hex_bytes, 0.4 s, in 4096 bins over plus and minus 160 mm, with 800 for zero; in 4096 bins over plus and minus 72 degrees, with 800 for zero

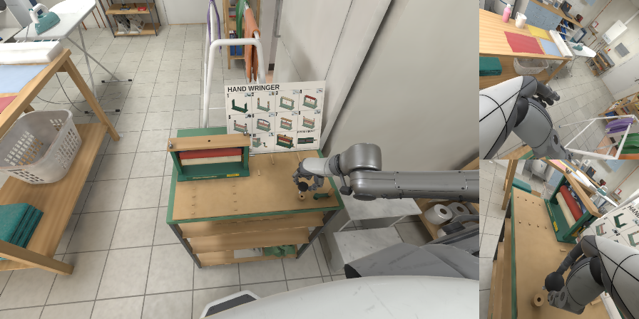R 227 644 391, 0 100 0, -84 0 55, 17, tips 15 29 134, 17 75 135, 7 48 68, -11 46 61. L -386 110 367, 48 39 79, 86 -37 -34, 104, tips 9 10 133, 25 -112 135, 6 -113 135, -11 -113 131. Base. Head -17 52. Camera 754, 0 79 62, 100 0 0

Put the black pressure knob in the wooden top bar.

9C2AB4633804801646FD580380C7FE8008008008008008008008008008007FB801800800800000800800800800800800800800800800800800800800800800800
